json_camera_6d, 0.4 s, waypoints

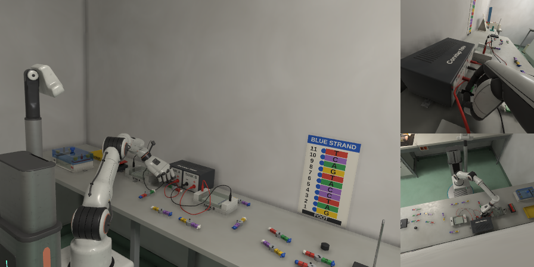R -193 291 1883, 23 83 51, 80 13 -58, 0, tips 25 52 154, 26 78 157, 9 64 89, -14 61 79, -31 60 72. Base. Camera 720, 7 -98 -21
{"arm": {"position": [-0.193, 0.291, 1.883], "rotation": [0.545, -0.549, 0.634, 0.805, 0.131, -0.579], "gripper": 0.000, "thumb": [0.025, 0.052, 0.154], "index": [0.026, 0.078, 0.157], "middle": [0.009, 0.064, 0.089], "ring": [-0.014, 0.061, 0.079], "little": [-0.031, 0.060, 0.072]}, "base": [0.000, 0.000, 0.000]}

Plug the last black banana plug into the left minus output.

{"arm": {"position": [-0.194, 0.289, 1.883], "rotation": [0.579, -0.506, 0.639, 0.785, 0.135, -0.604], "gripper": 0.000, "thumb": [0.026, 0.062, 0.150], "index": [0.028, 0.069, 0.152], "middle": [0.009, 0.064, 0.089], "ring": [-0.014, 0.062, 0.079], "little": [-0.031, 0.059, 0.073]}, "base": [0.000, 0.000, 0.000]}
